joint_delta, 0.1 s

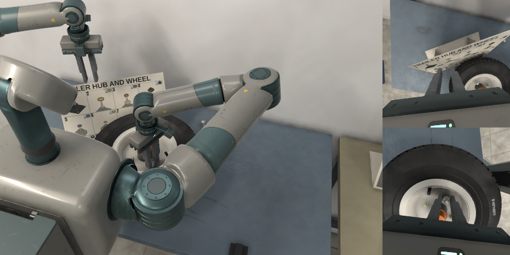R joints 96 25 -105 138 -96 78 46, 380 -79 158, 0 0 -100, -92 40 0, 25. L joints 105 44 -92 110 -77 95 -94, 560 220 323, 0 0 -100, 34 -94 0, 27. Torso joints 746. Base. Camera -279 -412 1086, 67 20 -72, 29 -96 1

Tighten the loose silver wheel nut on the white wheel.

R512500488494503488154500 B500500500
